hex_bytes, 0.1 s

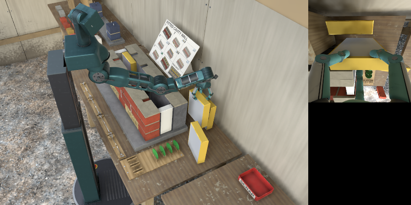R 298 1180 1320, 0 100 1, -5 1 -100, 60, tips 0 -38 152, 33 19 152, -33 19 154. Base. Camera 2245, 0 68 73, 100 0 0

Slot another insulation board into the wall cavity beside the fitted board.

7F57FD70C81D7FF802B1D800800800800800800800800800800800800
